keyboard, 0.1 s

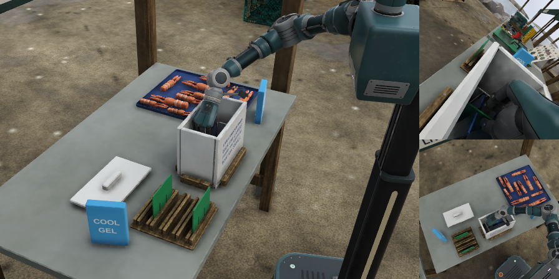R 29 935 1301, -2 100 -5, -38 -6 -92, 1, tips 15 36 124, 24 53 125, 7 53 126, -10 43 56, -22 42 51. Base. Camera 1063, 2 58 81, 100 -4 0

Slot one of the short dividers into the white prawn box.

> z4 thumb 0 -1 0 index 0 2 0 middle 0 2 0
